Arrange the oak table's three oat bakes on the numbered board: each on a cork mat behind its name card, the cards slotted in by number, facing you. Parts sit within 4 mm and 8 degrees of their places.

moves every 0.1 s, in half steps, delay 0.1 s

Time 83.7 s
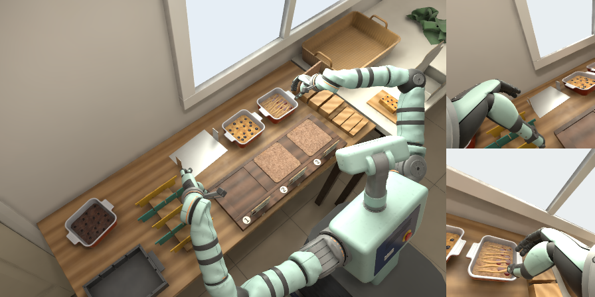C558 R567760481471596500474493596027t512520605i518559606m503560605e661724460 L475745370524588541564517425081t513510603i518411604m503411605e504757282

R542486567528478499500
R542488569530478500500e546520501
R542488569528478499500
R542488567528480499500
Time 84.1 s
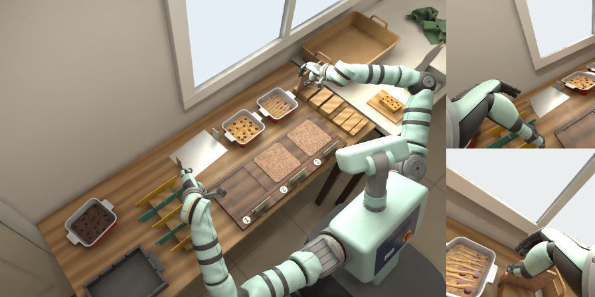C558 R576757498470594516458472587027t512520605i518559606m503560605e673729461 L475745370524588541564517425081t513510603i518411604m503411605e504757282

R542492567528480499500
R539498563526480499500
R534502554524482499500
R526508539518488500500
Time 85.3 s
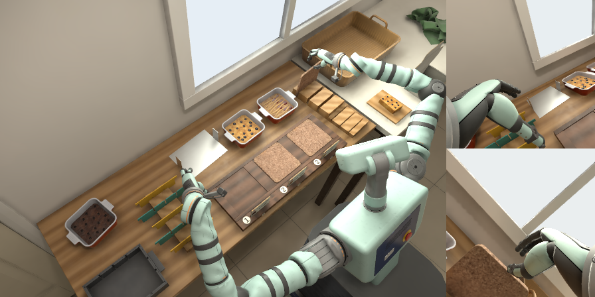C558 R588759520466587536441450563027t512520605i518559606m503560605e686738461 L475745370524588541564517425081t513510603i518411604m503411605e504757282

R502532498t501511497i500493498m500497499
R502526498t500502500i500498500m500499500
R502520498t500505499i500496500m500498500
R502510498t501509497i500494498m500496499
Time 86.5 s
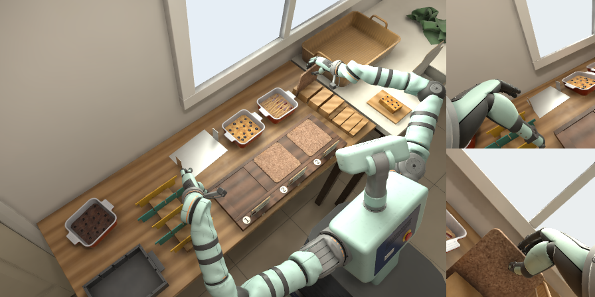C558 R588769520465587536440450563016t513523604i518555605m503550606e687741461 L475745370524588541564517425081t513510603i518411604m503411605e504757282

Rm500494500
Rt500504499i500498499m500499499
Rt501512497i500493498m501497498
Rt502518495i500489497m501496497
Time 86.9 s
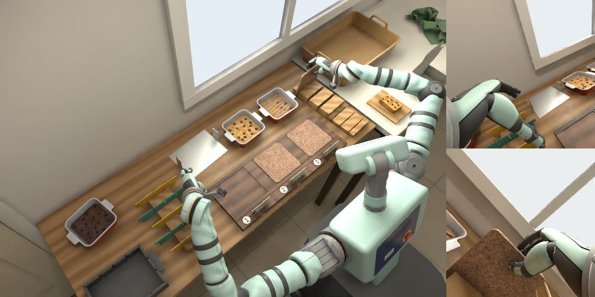C558 R588769520465587536440450563013t512523604i518555605m503544606e687741461 L475745370524588541564517425081t513510603i518411604m503411605e504757282

Rt502517494i500489497m501493496
Rm500491496
Rt501514495i499493498m500490495
hold
Rm501490495
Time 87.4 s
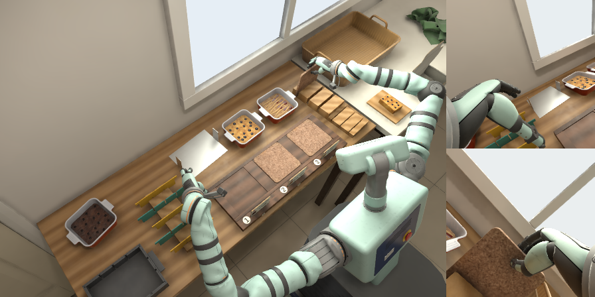C558 R588769520465587536440450563005t513529603i517547604m503546606e687741461 L475745370524588541564517425081t513510603i518411604m503411605e504757282

R502494498
R502478498
R502460498
R502450498
R500446496e488478497
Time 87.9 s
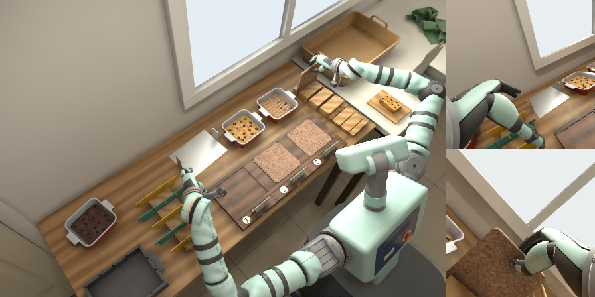C558 R588765520465587536440450563004t513529604i517547604m504545606e687740461 L475745371524588541564517425081t513510603i518411604m503411605e504757282

R494446485496504500500e484478498
R485450470490510501500t500516494i500493497e478478499
R475466453482516502500
R467480440476518501500
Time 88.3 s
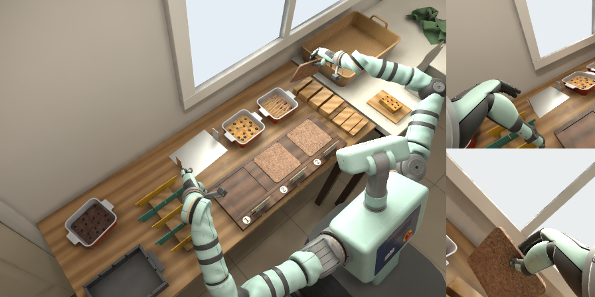C558 R586754516466588534442453567003t514529604i517547604m504543604e684735460 L475745370524588541564517425081t513510603i518411604m503411605e504757282

R462492431474520501500
R462500427472522501500
R462504427471522503500
R462508429471522503500t499516494m500494497
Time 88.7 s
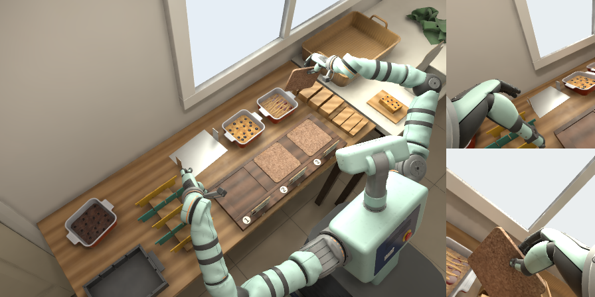C558 R578753502470593520455467583003t514529604i517546603m504543604e676729460 L475745370524588541564517425081t513510603i518411604m503411605e504757282

R462510429470522500500
R462512429470522500500
R462512429471520503500e444478493
R464512431471520503500e445480491
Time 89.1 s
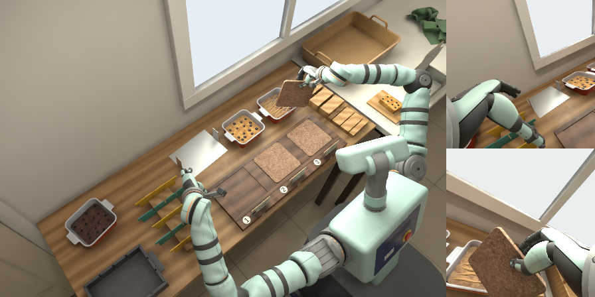C558 R569756485471596504471487595003t514529604i517546603m503543604e664724460 L475745370524588541564517425081t513510603i518411604m503411605e504757282

R464512429471522503500
R464514429470522502500
R464512431470520502500t498516494m501494498
R464512431472520501500
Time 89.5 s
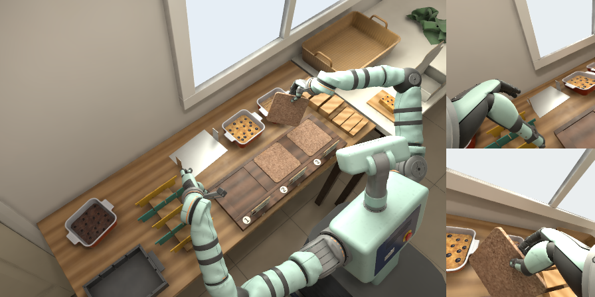C558 R560759469468594488487509599003t514529604i517546603m503543604e653720457 L474745370524588541564517425081t513510603i518411604m503411605e504756282

R464512429472522501500
R464512429470522502500
R466512430470522502500
R466514430471522503500
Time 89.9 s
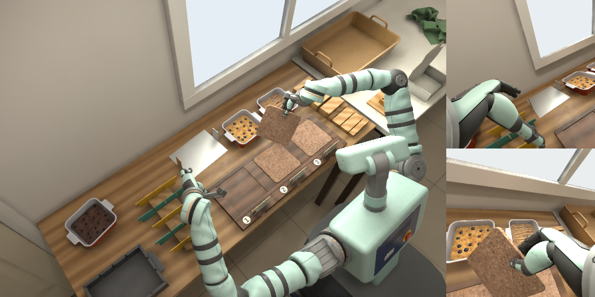C558 R551763452464589473504531595003t513529604i517546603m504543605e640720455 L474745370524588541564517425081t513510603i518411604m503411605e504756282

R464514429471520503500
R464514431471520503500
R466514432471522503500
R466514430469522504500
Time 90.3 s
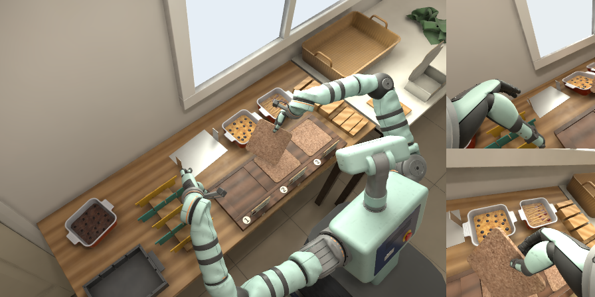C558 R542766436457581460519551584003t513529604i517546603m504543605e629723453 L474745370524588541564517425081t513510603i518411604m503411605e504756282

R466514428469522504500
R466514430471520503500
R466518430471520503500
R466522430471520503500
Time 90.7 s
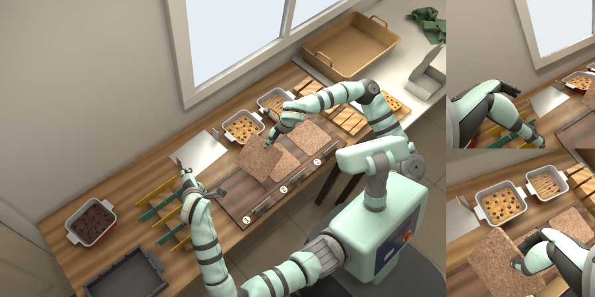C558 R533770420448570451531568566003t513529604i517546603m504543605e618728450 L474745370524588541564517425081t513510603i518411604m503411605e504756282

R467524436473520503500
R471528440475518503500
R478534449477516503500
R483536460482512502500
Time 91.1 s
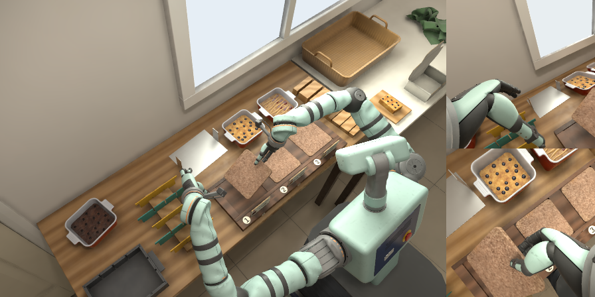C558 R525776405440559447538580546003t513529604i517546603m504543605e609736448 L474745370524588541564517425081t513510603i518411604m503411605e504756282

R491532475490508501500
R497526488496504502500
R500514496
hold
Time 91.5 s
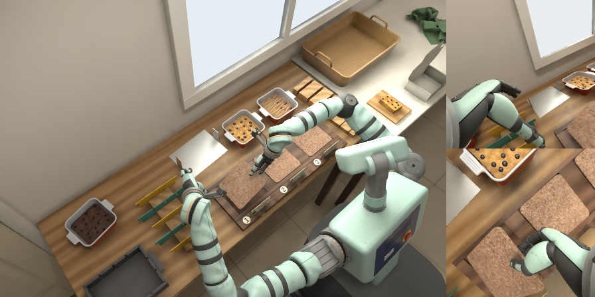C558 R522784399435554446541584535003t513529604i517546603m504543605e605742447 L474745370524588541564517425081t513510603i518411604m503411605e504756282

R504498498t498515494i500493497
hold
hold
R504500500501498506500
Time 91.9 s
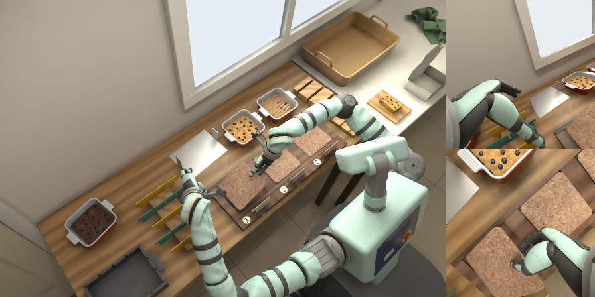C558 R522784398435554446540584535003t513529604i517546603m504544605e605743447 L474745370524588541564517425081t513510603i518411604m503411605e504756282

R504502498505496513500
R504504498508496517500
R504508496508496517500
R504508496507496513500
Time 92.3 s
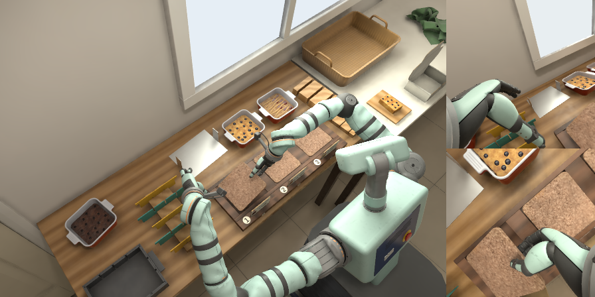C558 R522785398432550446533586539003t512529604i517546603m504544605e606743449 L474745370524588541564517425081t513510603i518411604m503411605e504756282

R502508496505496511500e505500505
R502510496501498506500e500504502
R502508498t499512496i500495498m500494497
R502504500505500495500t499504499i500498499m500498499
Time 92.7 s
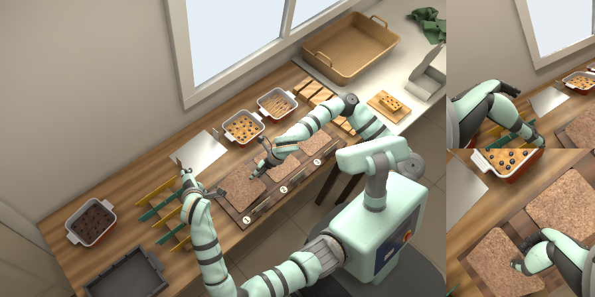C558 R522788397430547446525587543003t512529604i517546603m504544605e607744450 L474745370524588541564517425081t513510603i518411604m503411605e504756282

R502498500512500487500t500499500i500501500m500501500
R502498496516500482500t500499500i500501500m500502500
R502498496519500478500t500499500i500502500m500502500
R502502498521500476500t499498500i500502500m500502500
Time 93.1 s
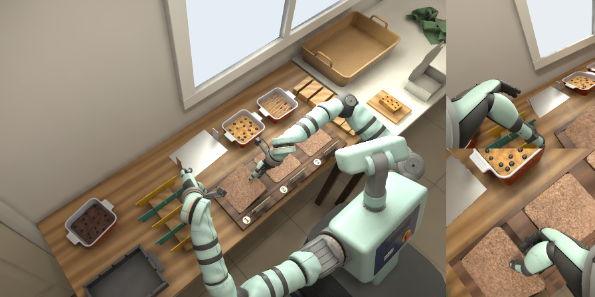C558 R521789397434556450532581549006t513527604i517548603m503545606e605741446 L475745370524588541564518425081t513510603i518411604m503411605e504756282

R504502498521500478500t500495500i500506501m500507500
R504502498519500478500t500494500i500509501m500510500
R504504498519500478500i500510501
R510504503518500482500t500499500i500506501
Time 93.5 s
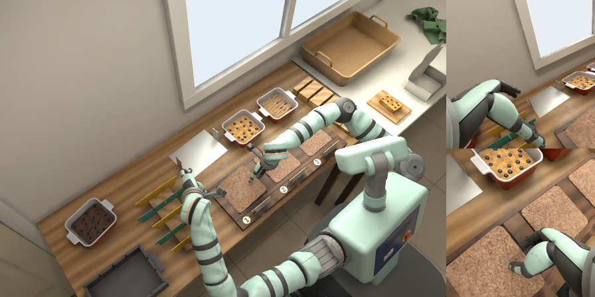C558 R522791398446574459545566560016t513523604i517554604m503551606e599735436 L474745370524588541564517425081t513510603i518411604m503411605e504756282

R517502510514500486500
R524500517509500491500
R528498521i500499500
Ri500498500
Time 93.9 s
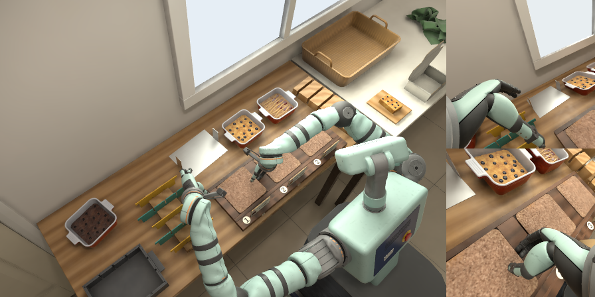C558 R525793400455583468552554567023t513522604i517560605m503556606e597732431 L474745370524588541564517425081t513510603i518411604m503411605e504756282

R504498502i500496500
R493498491
R489498487
R491498489
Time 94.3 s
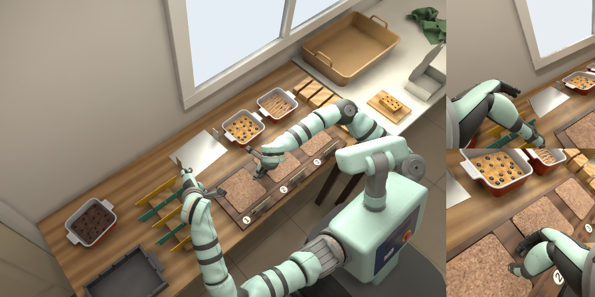C558 R526793401456584468552553567021t513522604i517557605m503556606e598732431 L475745370524588541564517425081t513510603i518411604m503411605e504756282

R493496491
Rm501501499
hold
hold
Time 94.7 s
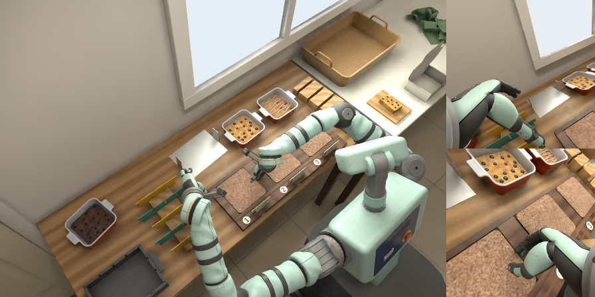C558 R524793399456584468552553567021t513522604i517556605m504556605e596733429 L474745370524588541564517425081t513510603i518411604m503411605e504756282

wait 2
R504498500
hold
R504496500
Rm499500501
hold
R504494500 L504494498
R504478500m500499500 L504476498
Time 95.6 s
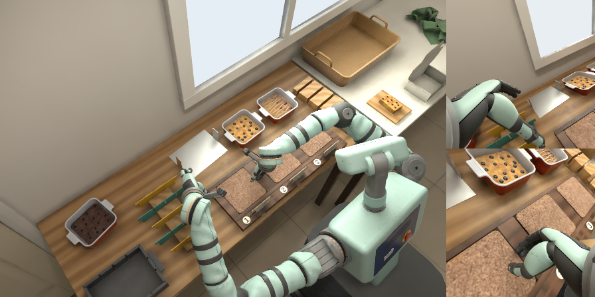C558 R524793399455584468552553567021t513522604i517556605m503557605e597732429 L474745370524588541564517425081t513510603i518411604m503411605e504756282

R505460505 L508460503
R515454526504492502500 L521466525500500500500
R525460547507484505500t500497500i500504500m500503500 L534482550498500500500t500498501i500502501m500503500
R530472566509478507500t500491500i500509500m500509500 L542500567498500498500t500492501i500508501m500508500
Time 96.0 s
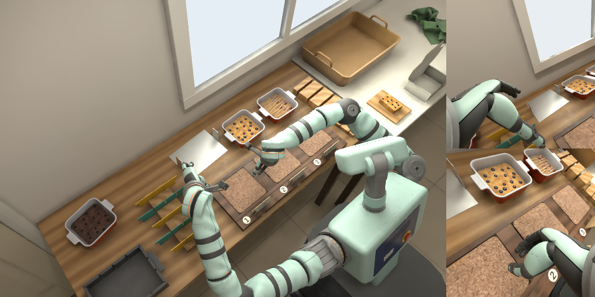C558 R526785403456584468548552570021t513522604i517556605m503556605e600729430 L477739374525588541564517425081t513510603i518411604m503411605e507747283

R533482574511476507500t500486500i500514500m500514500 L548514574498500498500t500496501i500504501m500501500
R533488576513476506500t500483500i500517500m500516500 L547524578498500498500t500485503i500510502m500506500
R535490577513474506500t500484500i500516500m500516500 L549528580498500498500t500496500i500503500
R537492579513474508500 L551530583498500498500i500503500e511454562
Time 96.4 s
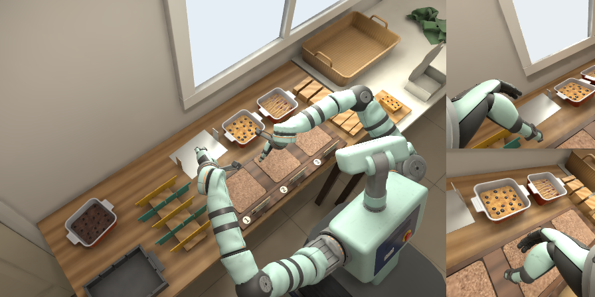C558 R533782420457584467531548582051t512507604i517572605m503571606e611725441 L486743391526589538564514425070t513501606i518419606m503416605e515728288

R537492581513474508500 L552530585498502498500t500499500m500501500e498472566
R537492583515472508500 L552530585498502498500t500484500i500510500m500506500e494482572
R537494581515472508500 L552532585498500496500t500499500i499500500m500501500e495488576
R537494581513474508500 L552532587t500489500i500506501m500505500e495494580
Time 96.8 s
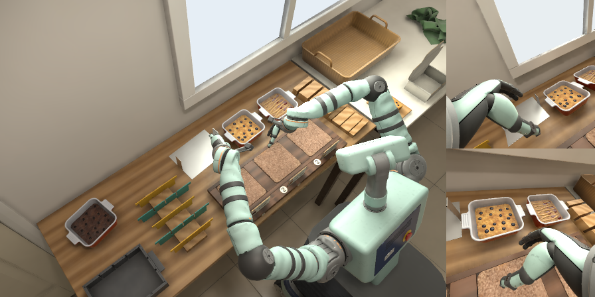C558 R541781438459585467510540591067t512499604i517579605m503579605e625724452 L497750410528589536564511424057t513493606i518425606m504421605e517720302

R537494581513474506500 L552530585500502498500t500509499i500495499m500499500e494500582
R534492572513476506500 L549528576498502498500e497506578
R531492564511480507500 L546526568498502498500t500509499e479530574
R525494557509482505500 L543524559498502498500e452574567
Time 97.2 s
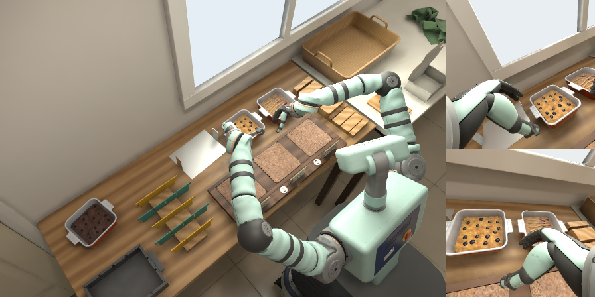C558 R548780455461586468490531595067t512499604i517579605m503579605e640726459 L508758428530589533563508423063t513497605i518422605m504422605e517719319

R522494549507484505500 L522512537500500498500e452580547
R519496543507486505500 L501502510502498498500e473548521
R519492541508486503500
R517494528506490503500
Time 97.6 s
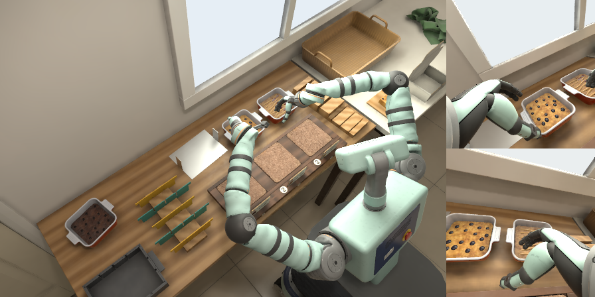C558 R552779467462587468477524594067t512499604i517579605m503579605e649730463 L511760435531589533564507423066t513500605i518421605m504421605e509732328

L502496498
hold
hold
hold
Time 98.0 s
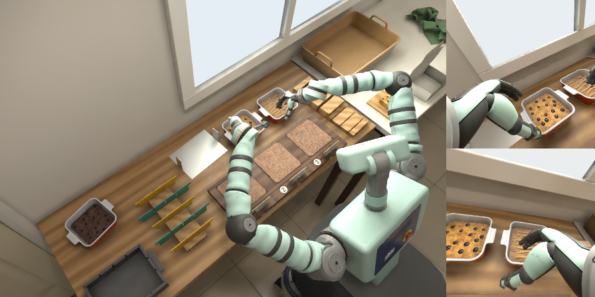C558 R554779470462587468474523594067t512499604i517579605m503579605e652731464 L512760435531589533563507423066t513500605i518421605m504421605e509732328

hold
hold
R500496496
hold
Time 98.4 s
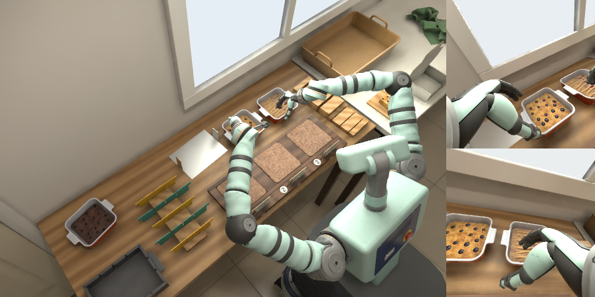C558 R554779470462587469474522594067t512499604i517579605m503579605e652731464 L512760435531589533563507423066t513500605i518421605m504421605e509732328

hold
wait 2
L499494494502498500500
L491488489502496502500
L486480482504494504500e505488491
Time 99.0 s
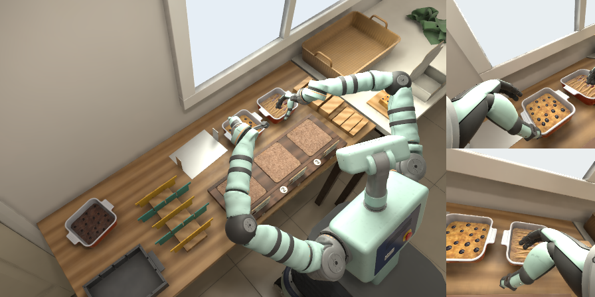C558 R554779469462587469474523594067t512499604i517579605m503579605e652731464 L511760435530589534564507424066t513500605i518421605m504421605e509732327

L481474476504490504500e508482481
L473470469505488505500e507482475
L466464462507486505500e508482467
L463460453507484505500e509482459
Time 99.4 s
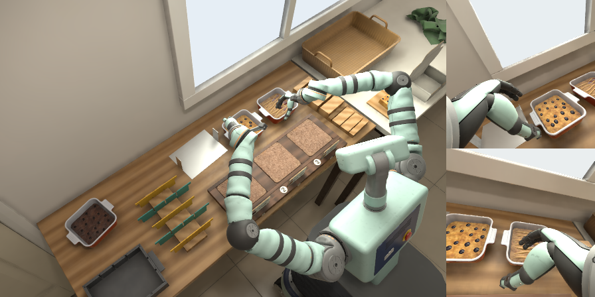C558 R554779469462587468474523594067t512499604i517579605m503579605e652731464 L506755430525589539569512428066t513500605i518421605m504421605e510728321

L458460447510480503500e510484453
L455458440512478499500e510486447
L453460434515478496500e511494443
L454466430517480494500e509502439
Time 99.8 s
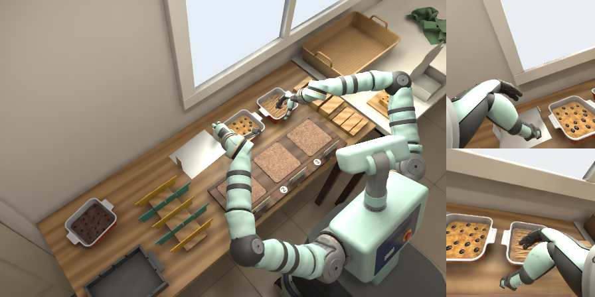C558 R554779469462587468474523594067t512499604i517579605m503579605e652731464 L496747419517585549578518441066t513500605i518421605m504421605e512725309

L456474428517480490500e506512436
L460482431520480484500e503520438
L469492438522484480500e499530443
L480502447523488477500e492540449
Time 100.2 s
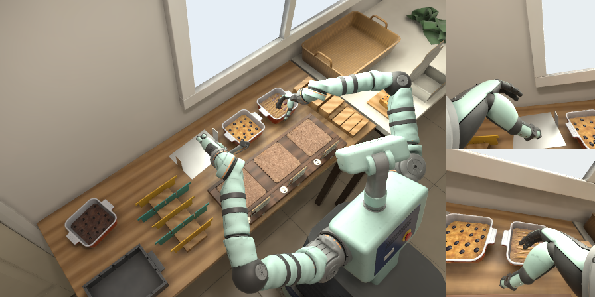C558 R554779469462587468474523594067t512499604i517579605m503579605e652731464 L486741404515576564588519456066t513500605i518421605m504421605e513728293

L492514463524492471500e489546458
L503520478524498469500e481556472
L498508486521504478500e469570486
L481494490515508490500e461580507
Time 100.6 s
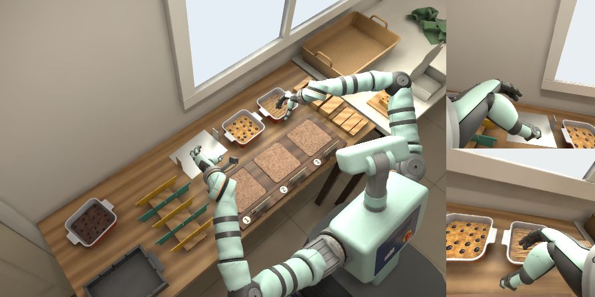C558 R554779469462587469474523594067t512499604i517579605m503579605e652731464 L483743396526558577593506464066t513500605i518421605m504421605e509741284

L477496505506512497500e454582535
L489508529500518500500e450576563
L501524557492520499500
L511544574480520498500
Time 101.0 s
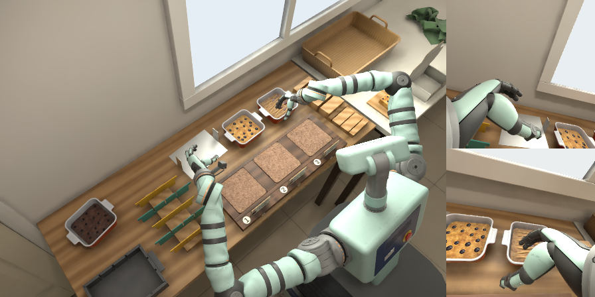C558 R554779469462587469474522594067t512499604i517579605m503579605e652731464 L479743397535551579590504458066t513500605i518421605m504421605e500758290

L524550583473520503500e470514601
L538546587471520509500e480490600
L546536584468520514500e490478602
L553524577467520520500e498466600
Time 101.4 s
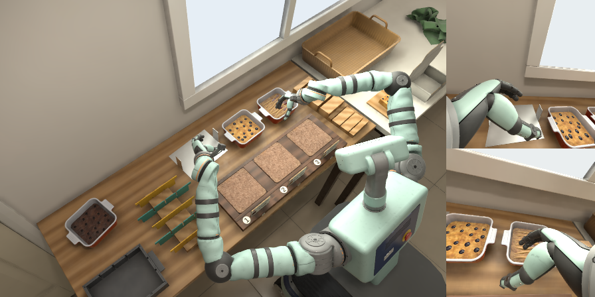C558 R553779469462587469474523594067t512499604i517579605m503579605e652731464 L484756416547565560581495442066t513500605i518421605m504421605e493762311

L555516567467520524500e507456593
L550510556468516528500e514452588
L543500547472514531500e521446577
L536494536474512531500e525450565
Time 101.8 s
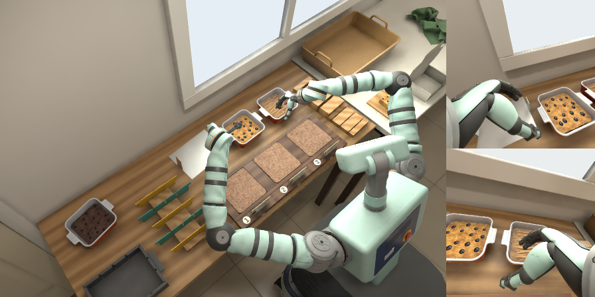C558 R554779469462587469474522594067t512499604i517579605m503579605e652731464 L495762431541585534572492431066t513500605i518421605m504421605e495752331

L531486526476510531500e528450556
L524482519478506530500e528454550
L517478512483504528500e530456538
L513480508487502525500e527462531
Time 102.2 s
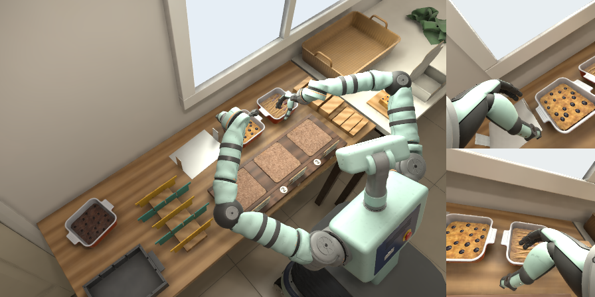C558 R554779469462587469474522594067t512499604i517579605m503579605e652730464 L501760438521597513568495427066t513500605i518421605m504421605e501740343

L509482505490502519500e521474523
L506484503492500513500e518480520
L502486500495500509500
hold
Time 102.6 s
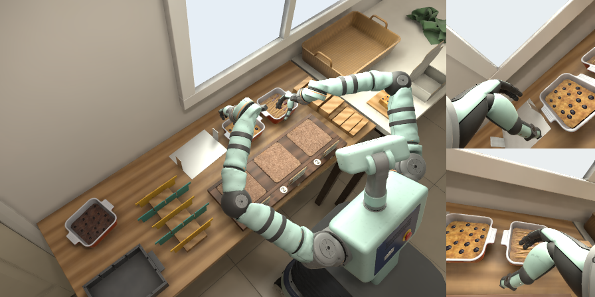C558 R554779470462587468474523594067t512499604i517579605m503579605e652731464 L502757439506600504568499427066t513500605i518421605m504421605e506733348

L502496496500500502500
hold
hold
R494484499502494500500 L500492500
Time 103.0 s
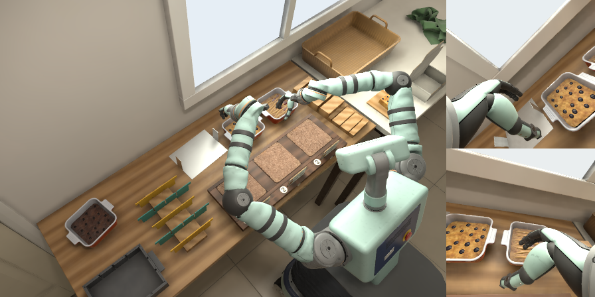C558 R554779469462587469474522594067t512499604i517579605m503579605e652731464 L502756439504600503568500426066t513500605i518421605m504421605e506732348

R484470500504490502500 L500486502
R471470503507484505500 L498498504
R459474503511476505500 L497516508
R451482504511472507500 L495528511
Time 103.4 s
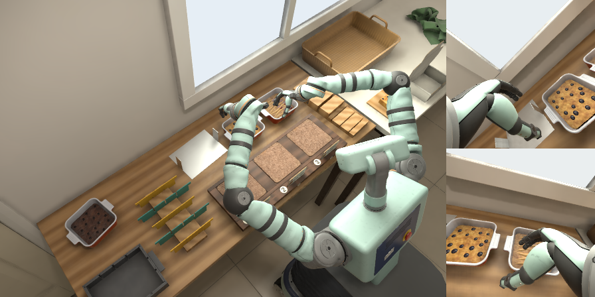C558 R550775470463587468466519592067t512499604i517579605m503579605e650730463 L502755440504600503568500426066t513500605i518421605m504421605e507732349

R449486506511472507500 L496534514
R449490508513472510500 L496540514
R451494506513472510500 L497542512
R455500503511474507500 L497546510
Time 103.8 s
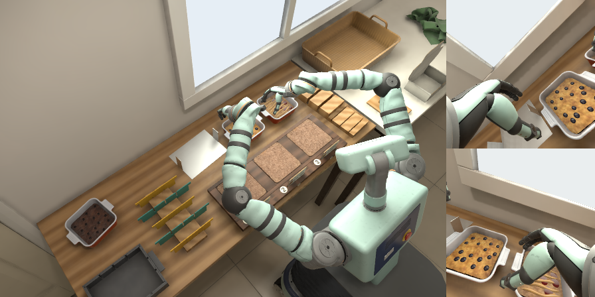C558 R538772472466588468446509584067t512499604i517579605m503579605e642733464 L500764443504600503568500426066t513500605i518421605m504421605e506736351

R463508504509478507500 L497544508
R477514503505486505500 L500536504
R490514499504494502500 L502526500
R496506498 L502512498
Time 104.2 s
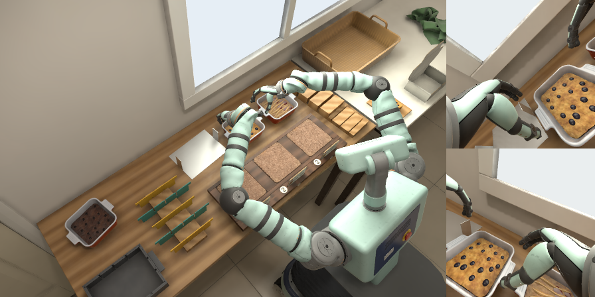C558 R530774473467589469433501574067t512499604i517579605m503580605e636738464 L499774445504600503568500426066t513500605i518421605m504421605e504741352

hold
hold
hold
R502498498
